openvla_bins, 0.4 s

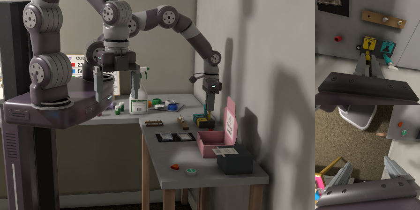R -112 -26 1137, -2 96 27, 90 -10 42, 94. L 231 11 1818, -1 96 27, -16 -27 95, 16. Base. Camera 1288, 1 -96 -27

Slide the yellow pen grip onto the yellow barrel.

127 128 128 128 128 128 255 126 140 131 128 128 128 0 128 128 128
